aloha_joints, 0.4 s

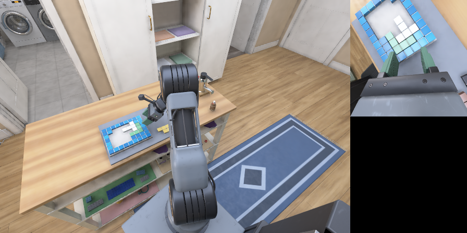R joints 33 40 103 -119 -53 -132, 522 -143 886, 41 57 -71, 81 -59 0, 53. Torso joints 480. Base. Camera -1 114 1514, 50 -45 -74, -67 -74 0
[0.576, 0.696, 1.805, -2.084, -0.933, -2.302, 0.56, 0.480, 0.000, 0.000, 0.000]

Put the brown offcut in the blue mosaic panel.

[0.654, 0.678, 1.834, -1.950, -0.815, -2.241, 0.56, 0.480, 0.000, 0.000, 0.000]
